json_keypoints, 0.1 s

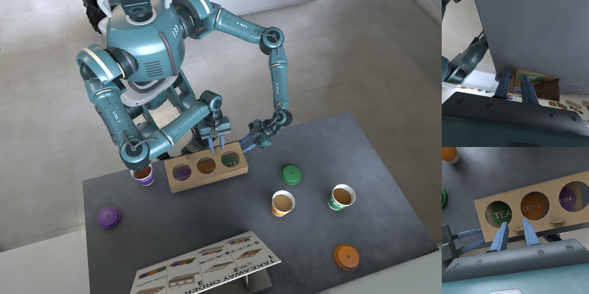R 427 -56 113, 30 -18 -94, -51 -86 1, 30. L 467 53 32, -36 -63 -69, 87 -50 0, 24. Base. Camera 817 -442 1080, -34 36 -87, 73 69 0
{"right": {"points": [390.9, -33.5, 225.3, 439.3, -34.1, 112.7, 413.9, -77.3, 113.1]}, "left": {"points": [510.4, 128.3, 114.5, 486.1, 42.1, 31.7, 448.0, 64.0, 31.8]}, "base": [0.0, 0.0, 0.000]}

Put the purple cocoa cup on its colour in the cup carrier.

{"right": {"points": [391.1, -33.5, 225.3, 449.4, -16.9, 112.4, 403.8, -94.5, 113.3]}, "left": {"points": [515.0, 145.8, 138.3, 509.8, 49.8, 55.1, 436.7, 90.9, 54.5]}, "base": [-0.1, 0.1, 0.000]}
